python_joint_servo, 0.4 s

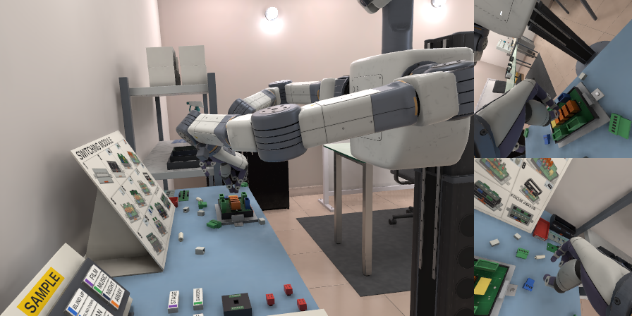R joints 97 68 -106 123 50 -71 80, 515 -296 100, 0 0 -100, 97 -26 0, 18, tips 15 24 124, 15 70 125, 6 43 74, -10 40 66, -22 39 60. L joints 80 -1 -85 62 119 -93 -123, 465 -122 84, 0 -33 -94, 100 0 0, 0, tips 14 -39 125, 18 -50 125, 6 -44 68, -10 -41 60, -21 -40 55. Torso joints 636. Base. Camera 560 860 351, -11 -98 -18, -99 12 -6
right.servo_j([1.688, 1.183, -1.846, 2.153, 0.875, -1.239, 1.394])
right.gripper.move(0.018)
right.move_thumb(0.015, 0.024, 0.124)
right.move_index(0.015, 0.070, 0.125)
right.move_middle(0.006, 0.043, 0.074)
right.move_ring(-0.010, 0.040, 0.066)
right.move_little(-0.022, 0.039, 0.060)
left.servo_j([1.389, -0.012, -1.475, 1.088, 2.079, -1.620, -2.146])
left.gripper.move(0.000)
left.move_thumb(0.014, -0.039, 0.125)
left.move_index(0.018, -0.050, 0.125)
left.move_middle(0.006, -0.044, 0.068)
left.move_ring(-0.010, -0.041, 0.060)
left.move_little(-0.021, -0.040, 0.055)
torso.move(0.636)
base.move(0.000, 0.000, 0.000)

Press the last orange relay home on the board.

right.servo_j([1.687, 1.180, -1.846, 2.151, 0.876, -1.240, 1.395])
right.gripper.move(0.017)
right.move_ring(-0.010, 0.040, 0.065)
left.servo_j([1.380, -0.133, -1.500, 0.942, 2.075, -1.604, -2.184])
left.move_thumb(0.015, -0.043, 0.123)
left.move_index(0.017, -0.049, 0.125)
left.move_middle(0.006, -0.044, 0.071)
left.move_ring(-0.010, -0.041, 0.062)
left.move_little(-0.021, -0.039, 0.057)
